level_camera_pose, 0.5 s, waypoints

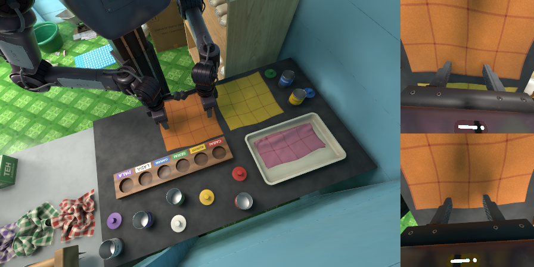R -207 658 373, 1 100 0, 28 0 -96, 59. L -24 661 424, 0 100 0, -27 0 96, 60. Base. Camera 693, -7 91 42, 100 8 0
R448665343501600500528500404059 L494665356500600500473500596060 B500500500

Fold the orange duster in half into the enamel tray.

R448670343500600500528500404059 L494670356
